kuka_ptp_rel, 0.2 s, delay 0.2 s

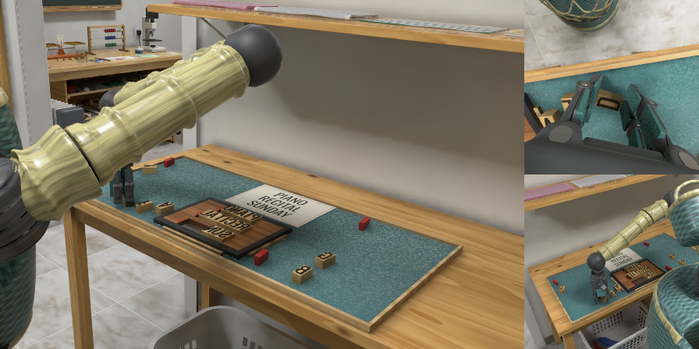R joints 115 10 70 115 -73 -67 -62, 519 169 43, 0 0 -100, 35 94 0, 42. Torso joints 501. Camera -206 -1054 601, 67 66 -34, 71 -70 4

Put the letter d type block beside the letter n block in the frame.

PTP_REL {A1 0.31, A2 0.45, A3 0.97, A4 0.01, A5 0.63, A6 -0.96, A7 -0.23}
GRIP(31.1)
